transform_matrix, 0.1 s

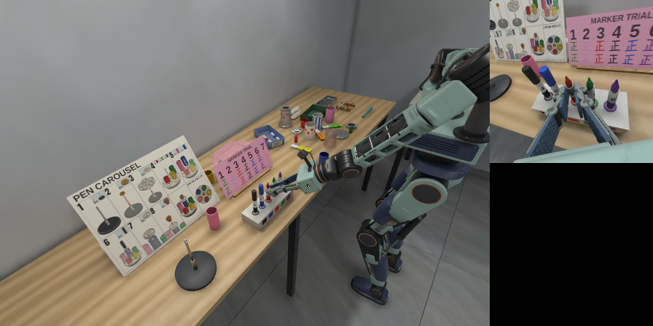R 377 500 864, 77 34 -54, 41 -91 1, 13. Base. Camera -34 1035 1491, 57 -57 -60, -74 -66 -8
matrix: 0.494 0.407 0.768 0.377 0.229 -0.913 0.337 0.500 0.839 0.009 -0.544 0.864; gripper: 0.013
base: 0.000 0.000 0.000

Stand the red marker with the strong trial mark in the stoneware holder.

matrix: 0.495 0.407 0.768 0.377 0.230 -0.913 0.336 0.500 0.838 0.010 -0.546 0.864; gripper: 0.023
